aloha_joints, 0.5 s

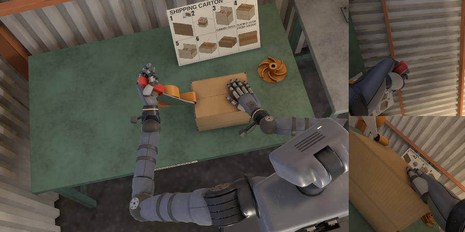R joints 29 22 -73 95 -28 -56 78, 528 2 131, 44 10 -89, 87 19 45, 30, tips 57 103 74, 27 143 97, 5 153 102, -17 145 97, -40 123 85. L joints 24 53 -38 88 64 29 110, 639 311 436, 47 -70 54, -87 -48 14, 0, tips 21 -70 100, 22 -75 127, 5 -32 80, -9 -27 77, -31 -88 110. Torso joints 854. Base. Camera -91 281 1674, 39 1 -92, -27 -95 -12
[0.415, 0.926, -0.665, 1.544, 1.121, 0.502, 1.916, 0.00, 0.021, -0.070, 0.100, 0.022, -0.075, 0.127, 0.005, -0.032, 0.080, -0.009, -0.027, 0.077, -0.031, -0.088, 0.110, 0.499, 0.381, -1.267, 1.665, -0.487, -0.981, 1.366, 0.31, 0.057, 0.103, 0.074, 0.027, 0.143, 0.097, 0.005, 0.153, 0.102, -0.017, 0.145, 0.097, -0.040, 0.123, 0.085, 0.854, 0.000, 0.000, 0.000]

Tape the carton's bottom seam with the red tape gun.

[0.411, 0.902, -0.662, 1.558, 1.101, 0.474, 1.836, 0.00, 0.023, -0.086, 0.084, 0.021, -0.061, 0.126, 0.006, -0.030, 0.075, -0.009, -0.025, 0.074, -0.031, -0.089, 0.110, 0.504, 0.373, -1.272, 1.644, -0.453, -0.982, 1.350, 0.16, 0.055, 0.103, 0.075, 0.026, 0.140, 0.101, 0.004, 0.149, 0.107, -0.018, 0.143, 0.100, -0.040, 0.123, 0.086, 0.854, 0.000, 0.000, 0.000]
